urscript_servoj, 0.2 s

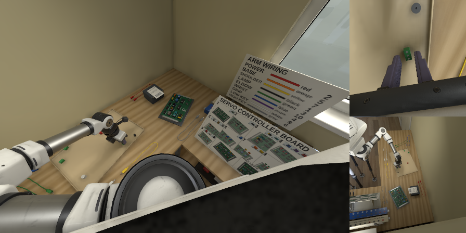R joints -84 104 119 120 92 58 5, 586 210 43, 0 0 -100, -61 -79 0, 25. Torso joints 688. Base. Head -15 55. Camera 240 -19 689, 56 -15 -82, -26 -97 0
servoj([-1.4605, 1.8075, 2.0745, 2.0908, 1.6046, 1.0155, 0.0811])
rq_move(198)
set_torso([0.688])
set_base([0.000, 0.000, 0.0000])
set_head([-0.2622, 0.9585])

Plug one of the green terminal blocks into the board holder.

servoj([-1.4546, 1.7975, 2.0861, 2.0872, 1.6196, 1.0098, 0.0730])
